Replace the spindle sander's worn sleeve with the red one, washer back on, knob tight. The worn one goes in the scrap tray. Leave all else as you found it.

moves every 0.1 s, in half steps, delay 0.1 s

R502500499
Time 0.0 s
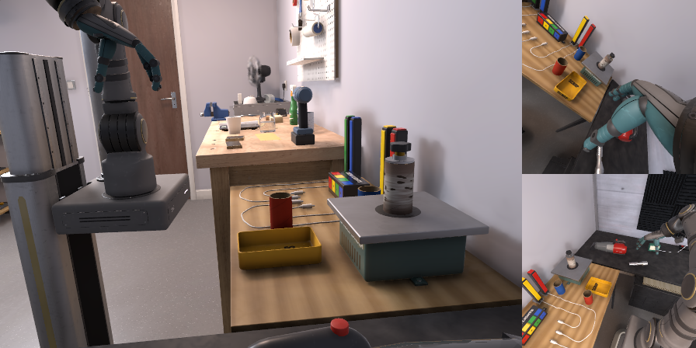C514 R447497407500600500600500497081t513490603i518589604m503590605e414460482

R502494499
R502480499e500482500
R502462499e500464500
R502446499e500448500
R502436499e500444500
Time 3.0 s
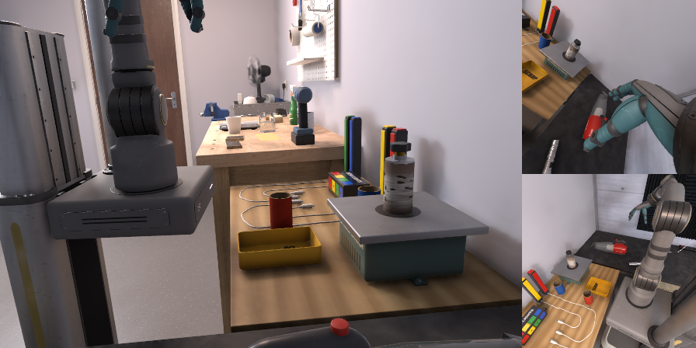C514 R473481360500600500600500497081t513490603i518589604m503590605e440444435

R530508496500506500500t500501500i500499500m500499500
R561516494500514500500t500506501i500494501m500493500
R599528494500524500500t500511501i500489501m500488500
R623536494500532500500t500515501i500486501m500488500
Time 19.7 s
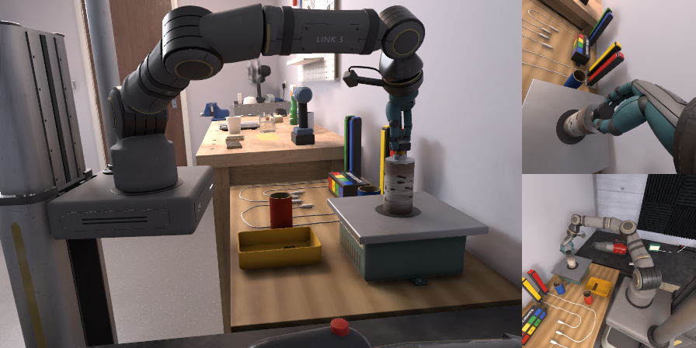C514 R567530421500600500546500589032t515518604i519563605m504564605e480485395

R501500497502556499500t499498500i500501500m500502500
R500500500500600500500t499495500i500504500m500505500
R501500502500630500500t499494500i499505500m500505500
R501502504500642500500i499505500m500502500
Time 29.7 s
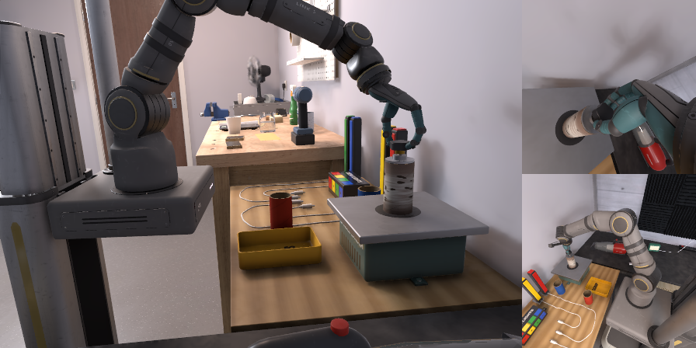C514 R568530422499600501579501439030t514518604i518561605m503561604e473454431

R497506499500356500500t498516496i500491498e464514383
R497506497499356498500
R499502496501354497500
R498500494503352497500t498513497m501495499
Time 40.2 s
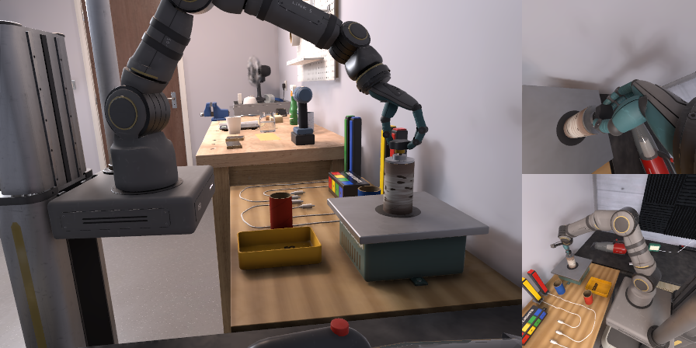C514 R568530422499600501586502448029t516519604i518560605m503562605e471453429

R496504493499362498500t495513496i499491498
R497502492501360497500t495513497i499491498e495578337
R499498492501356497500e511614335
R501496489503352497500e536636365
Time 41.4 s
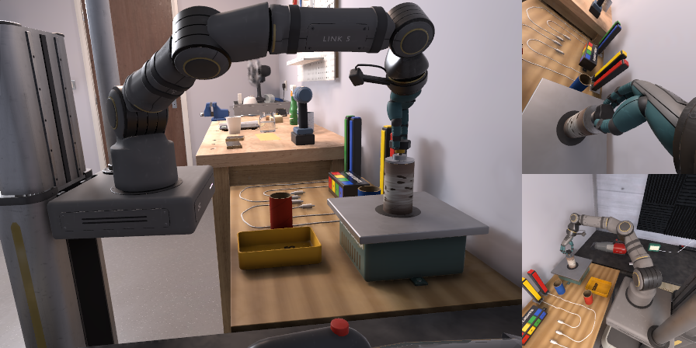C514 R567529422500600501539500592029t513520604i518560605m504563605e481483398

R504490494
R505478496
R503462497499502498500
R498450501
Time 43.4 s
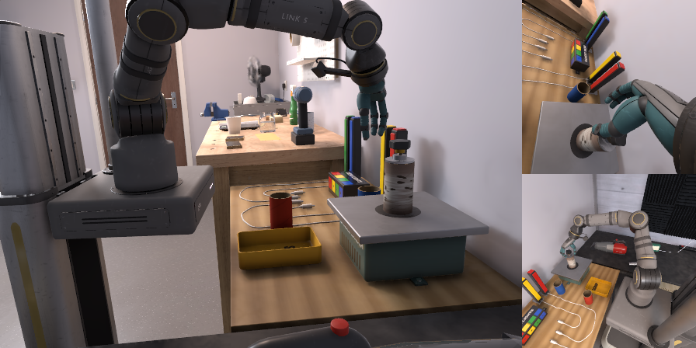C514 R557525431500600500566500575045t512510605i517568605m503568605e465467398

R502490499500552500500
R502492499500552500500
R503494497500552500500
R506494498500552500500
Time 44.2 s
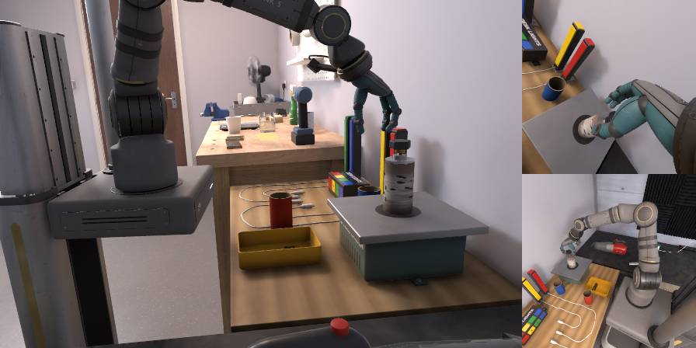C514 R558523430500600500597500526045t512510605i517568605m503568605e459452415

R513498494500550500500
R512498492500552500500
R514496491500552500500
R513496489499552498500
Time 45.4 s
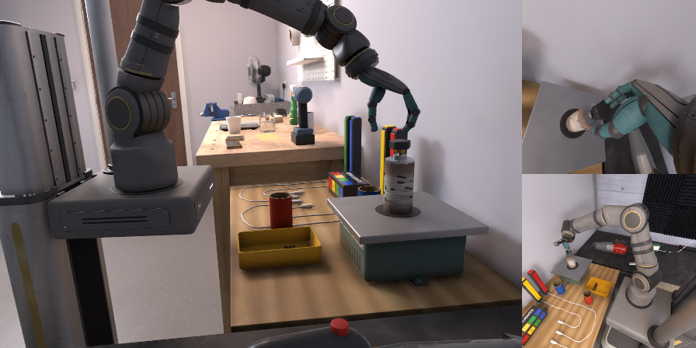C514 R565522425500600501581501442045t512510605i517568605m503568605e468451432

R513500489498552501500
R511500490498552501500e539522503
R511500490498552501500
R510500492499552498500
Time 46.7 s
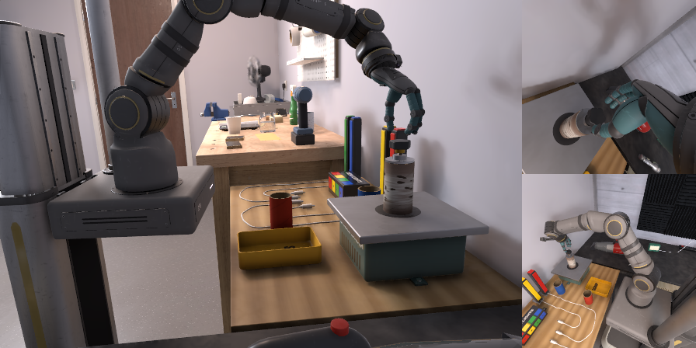C514 R569522422500600500534500406045t512510605i517568605m503568605e481459435

R501528497500492500500t501504500i500497500m500497500
R501538496500492500500t501510500i500492500m500492500
R501538497t500503500i500497500m500497500
R499526498t500506499i500497500m500499500
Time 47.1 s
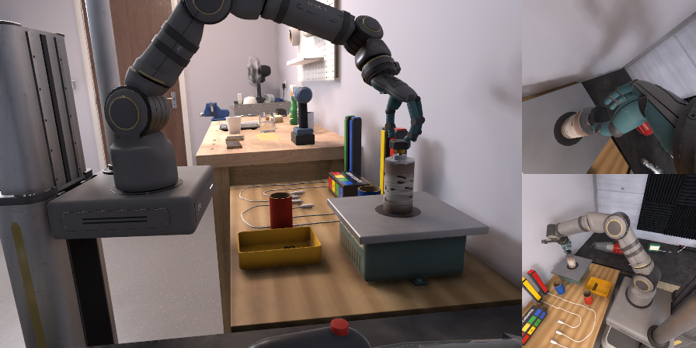C514 R569527422500600500538500407035t513516605i517563605m503563605e481459434

Rt501512498i500494499m500497499
R499506498t501518496i500490498m500495499
Ri500491498
Rt500516496i500490498m500495499
hold
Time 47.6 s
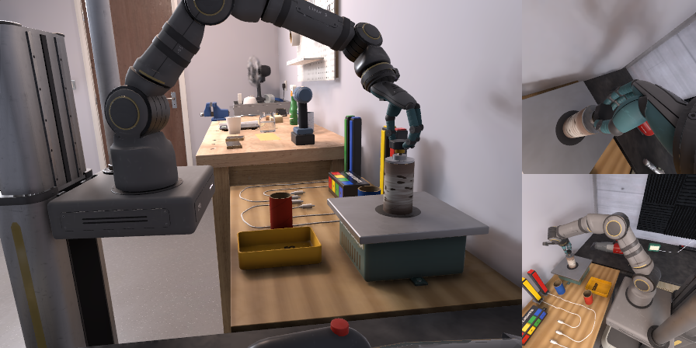C514 R569529422500600500538500408030t513519604i518561605m503562605e482459434

R501500497500488500500
R499500498500466500500
R499500498500432500500
R499500498500398500500
R497500499501372502500
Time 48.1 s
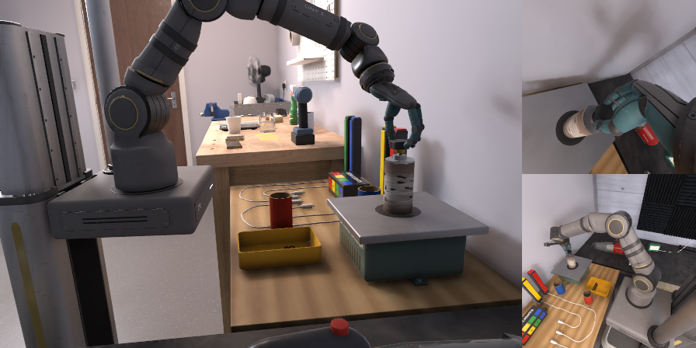C514 R569529422500600500564501423030t513519604i518560605m503562605e476456432

R497502499501360502500e447484425
R497504499500356500500
R497504499499356498500
R499502496501354497500e491586332
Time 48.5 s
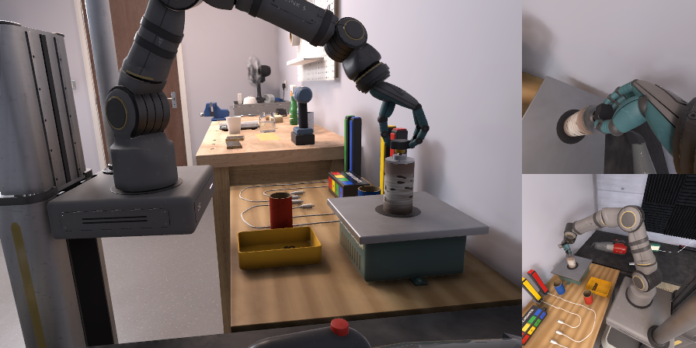C514 R568529422497600500598503481030t513519604i518561605m503562605e469455418

R501498496503352497500
R502496493505350496500
R501496491505350496500
R500498494506360498500
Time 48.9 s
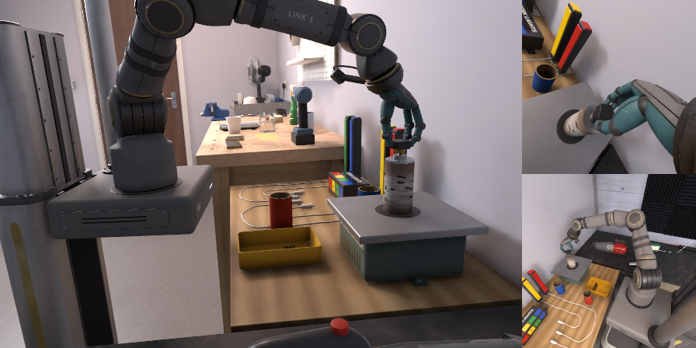C514 R568529422498600498581502559030t513519604i518560605m503562605e473475396

R501502496504382499500
R499502498504414501500
R499500498502450499500
R500496500
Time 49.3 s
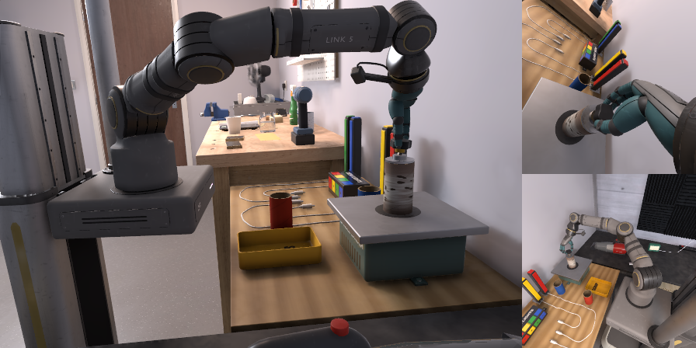C514 R567529421500600500531500595030t513519604i518560605m503562605e485487399

R502494499
hold
R502496499
Rt501511498i499494499m501497499
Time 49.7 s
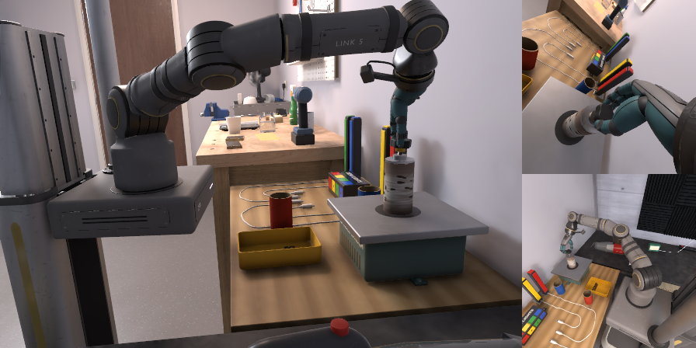C514 R568528421500600500525500597030t513519604i518560605m503562605e486488400

hold
hold
hold
hold
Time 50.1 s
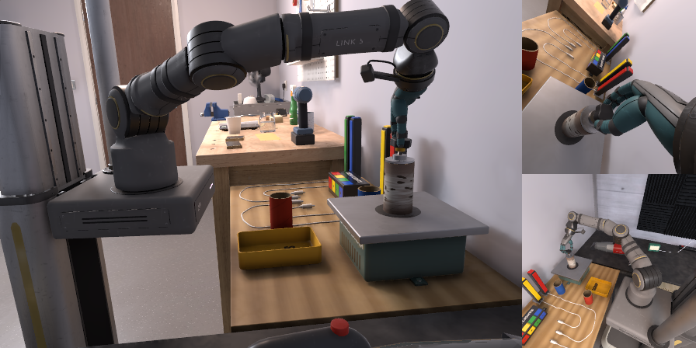C514 R568528421500600500525500597030t513519604i518561605m504562605e486488400

R501498502
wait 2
R501488502500504500500
R499476503500510500500
R492466507500518500500
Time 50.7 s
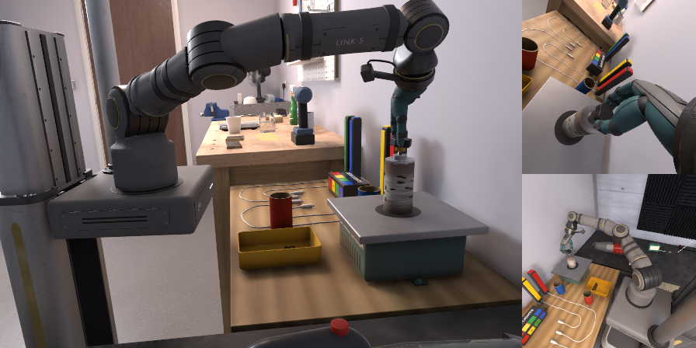C514 R568527422500600500527500596030t513519604i518561605m504562605e486487400

R479466518500524500500
R455484536500530500500e429454461
R434508554500534500500
R422548563500536500500t502512497i499492498m500495499
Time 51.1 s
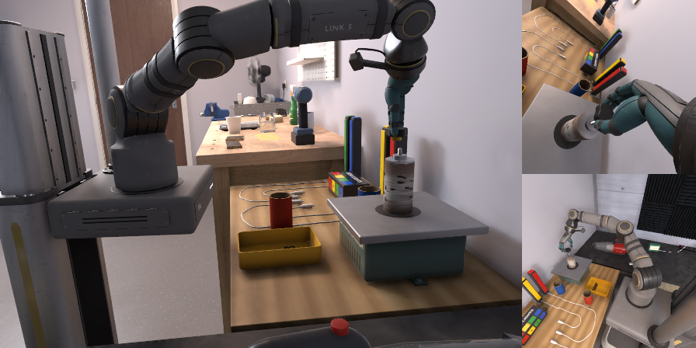C514 R564523425500600500539500592030t513519604i518561605m504562605e476480395

R424584562503536501500t502514497i499491498
R439616550503532501500t502516496i499490498m500494499
R455632536503530501500
R472630522500524500500
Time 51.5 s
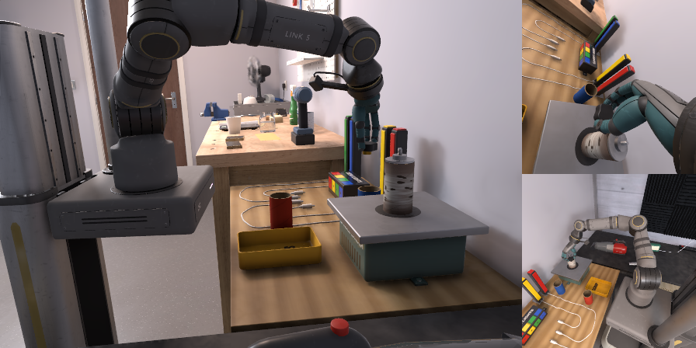C514 R553536435500600500557500582030t514519604i517561605m503562605e466475392

R484618514500518500500
R492592507500512500500
R497564503t501511498i500493499m501496499
R498538501t500504500i500497500m500499500
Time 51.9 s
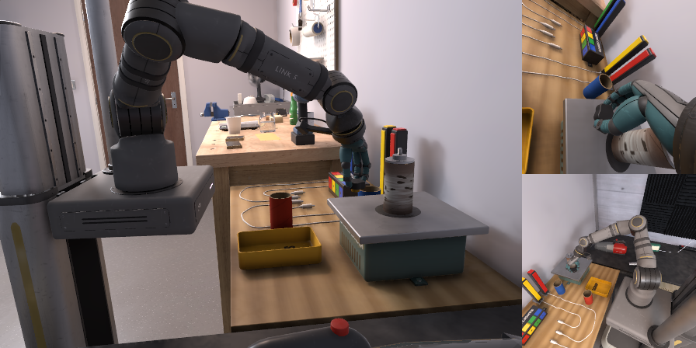C514 R550555437500600500565500576030t514519604i517561605m503562605e468477391

R500518500t500499500i500501500m500501500
Rt500499500i500501500m500501500
R500498500t500499500i500502500m500502500
R502480499t500498500i500502500m500503500
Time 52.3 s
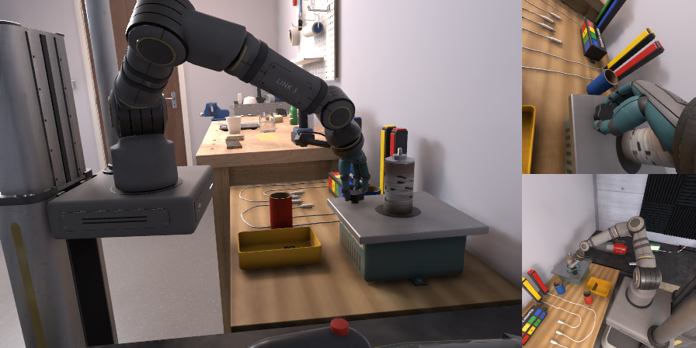C514 R550558437500600500565500576033t514517605i518562605m503563605e468478391

R503458501t500497500i500504500m500504500
R503442503i500502500m500502500
R501442504t500497500i500502500
R501458504
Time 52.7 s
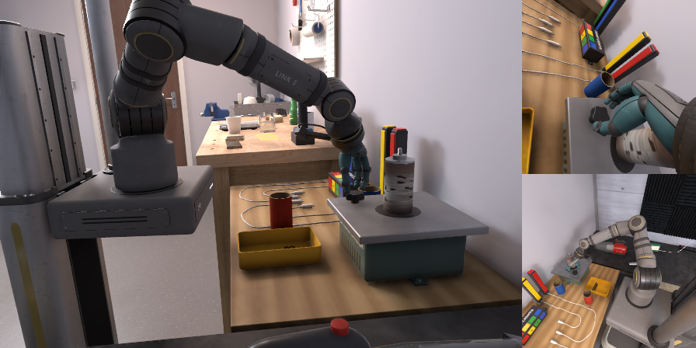C514 R550552437500600500566500576039t514514605i518565605m503567605e467474392

Rt499498500
hold
hold
hold
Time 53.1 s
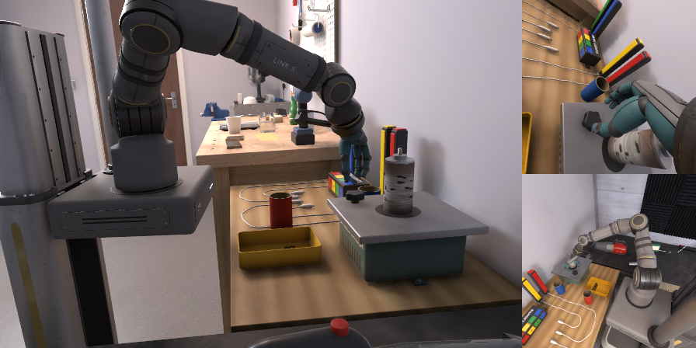C514 R550548438500600500565500576042t513512605i518566605m503567605e466473393

Ri500501500m500499500
Rt500495501i499507501m500491496
Rt500487501i497515501m501478483
Rt500481499i496519498m502473468
Rt500483498i496515497m502481465
Rt500489498m501492475
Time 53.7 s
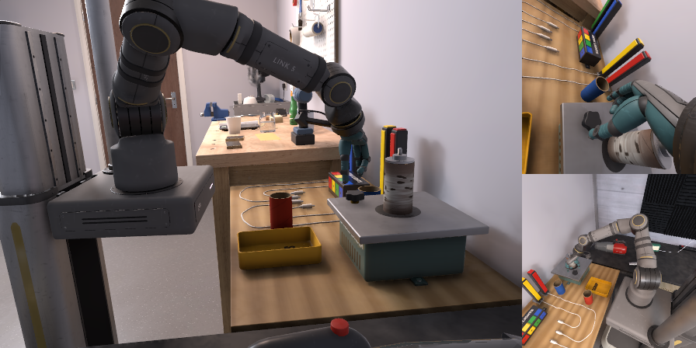C514 R550548438500600500565500576052t513498605i514584606m504541581e466473393

Rm500499489
Rm500499495
hold
R503496497t500505501i500494501
R508492493t500509499i500489498
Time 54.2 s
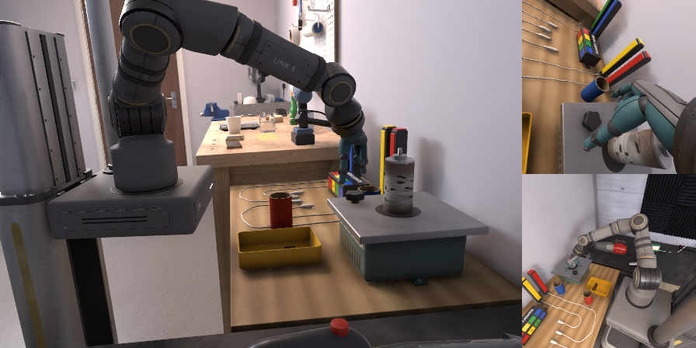C514 R550548438500600500565500576060t513490603i513589604m505536563e466473393

R514488487t500511495i500489495
R519484483t500513488i500488487
R524480479t500511488i500489489e508516493
R530476475t501511491i501490492e511516494
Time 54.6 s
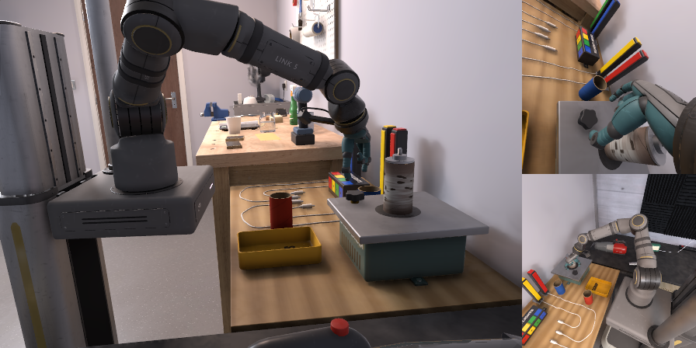C514 R552546436500600500565500576036t513505597i513571596m505536562e467474392

R533474472t500502499i500501500
R536472469t500504499i501497499m500500498
R538472468t499501499i500497500m500501500
R538472468t500502498i500498499m500500501
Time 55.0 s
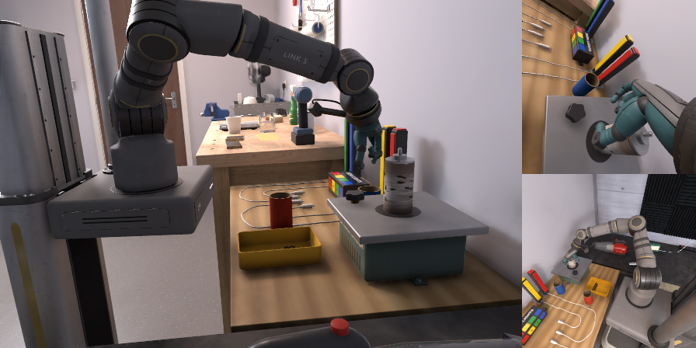C514 R557542431500600500565500576027t513512592i513566592m505536561e469477392

R538472468t500503499i500498500
R536472471i500498499m500499500
R535474471t500501500i500498500m500501500
R531476474i500499500m500501500
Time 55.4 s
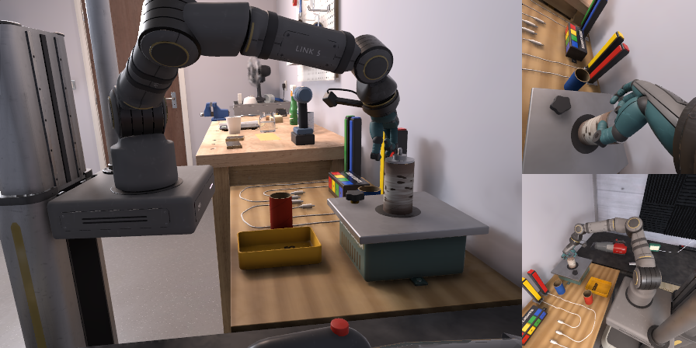C514 R563537426500600500565500576022t513515591i514563591m505536562e473479393

R526482478t500502499i500497499m500500499
R523484480t500499500i500499500m500499500
R518492485t501501500i500501500
R511498490m500500501
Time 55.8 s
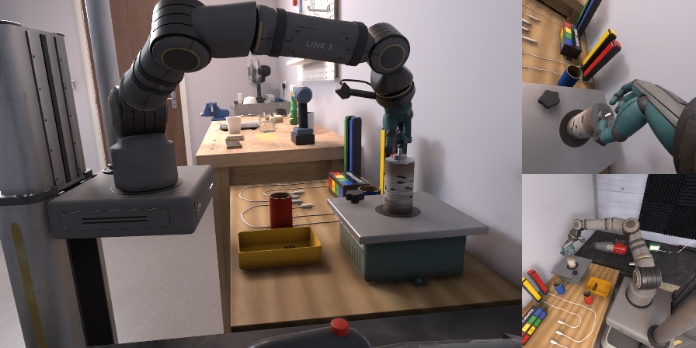C514 R568535422499600500565500576021t513515590i514561591m505536562e476481394

R506508494t500501500
R503512497
R502516499
R500514500
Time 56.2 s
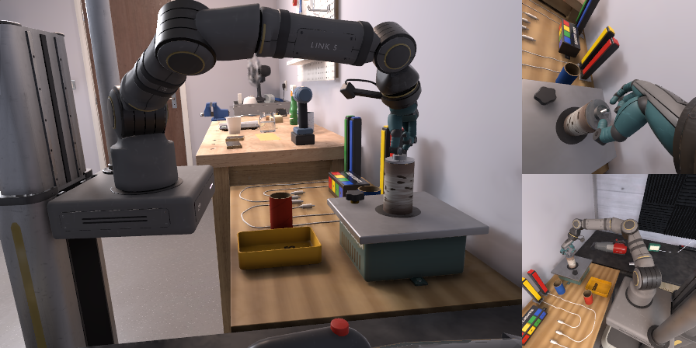C514 R569536421500600500565500576021t513516590i514563591m505536563e477482394

R500514500t501505500i501495500
R500512500
R500510500i500495500
Ri500495500
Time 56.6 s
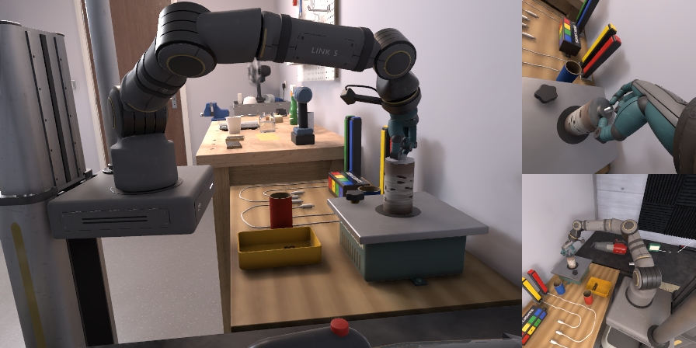C514 R569538421500600500566500576015t514520590i514559591m505536563e477482394

Ri500495500
Rt499497500
Rt500499500i500499500
Rt500503499i500498499m500500498
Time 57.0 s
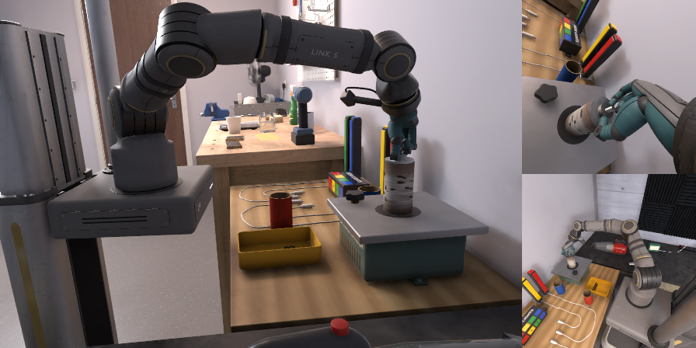C514 R569538421500600500566500576014t514519591i515555591m505536563e477482394

R500498500t501506498i501496498m500500497
R500486500
R500470500t501506498i501494498m500500497
R500444500t500503499i501495499m500500497
R499426498t500501500i501497500
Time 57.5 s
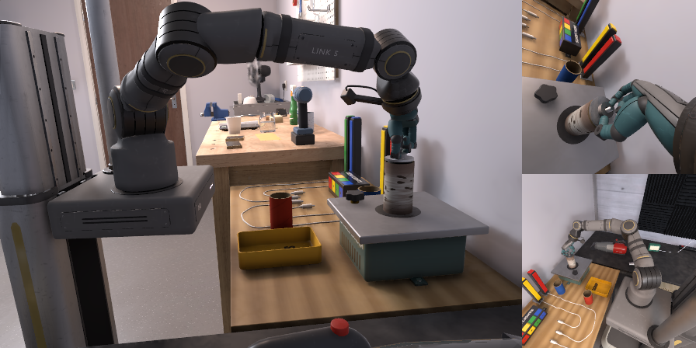C514 R569536421500600500565500576011t514522590i515555591m505536559e476481394

R490430491m500500497
R480450479500498500500i500496498
R461486454t500502499
R445522432i500495498m500501499e446506459
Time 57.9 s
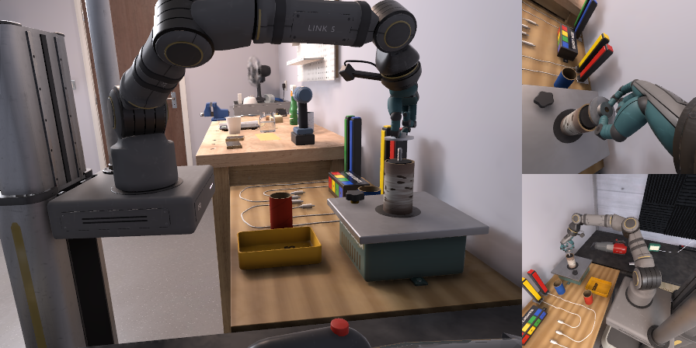C514 R567526419500600500565500576011t514522591i515555592m505537556e473477394

R438562424t500503498m500501499
R440594430t500504498i501494498m500501498
R452618447t500505498i501494497
R466630461i501493497
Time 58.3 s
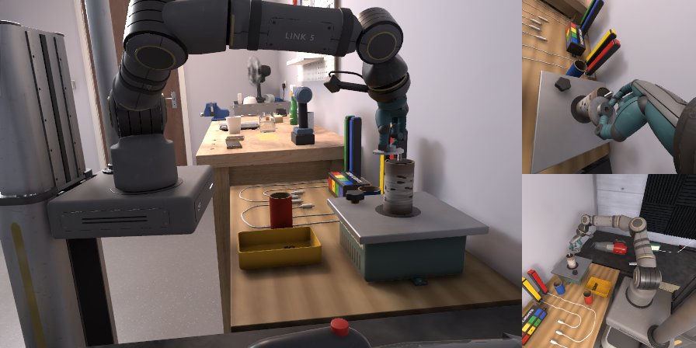C514 R558536408500600500565500576012t515522591i514555592m505538554e464481387

R479630476m500500499
R487620487
R494592494
R497564499t500504498i501495498
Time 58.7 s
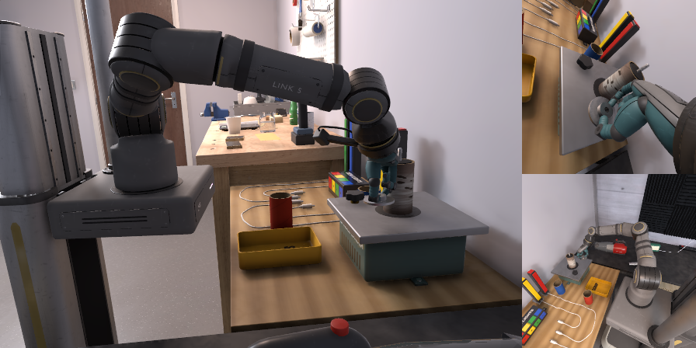C514 R554557404500600500565500576012t514522591i514555592m505538553e464489383

R500536500t500501499i500498499
R500518500t500499500i500501500
Rt500498500
Rt500497500i500502500
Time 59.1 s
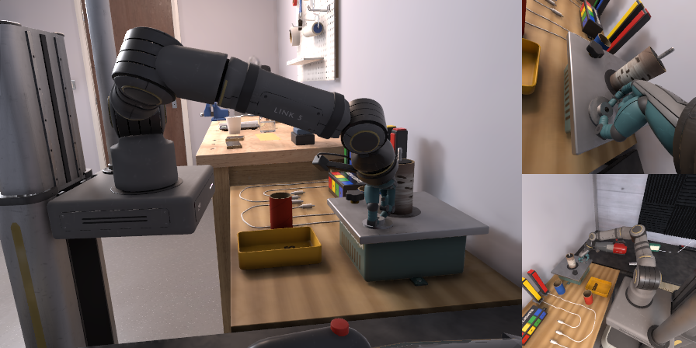C514 R554563404500600500565500576013t514521591i514556592m505538553e465492383

Rt500497500i500503500
R500496500t499496500i499505500
R500474500t499498500i499505500e494492500
R500450500i499504500m500500501e490482501
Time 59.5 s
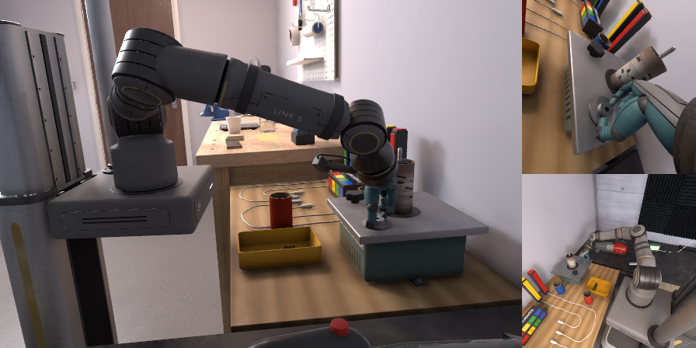C514 R553563404500600500565500576018t514517591i514559592m505538553e465491383

R500432500i500501500m500499504
R501432502m500498506
R501450502m500499506
Rm500500505
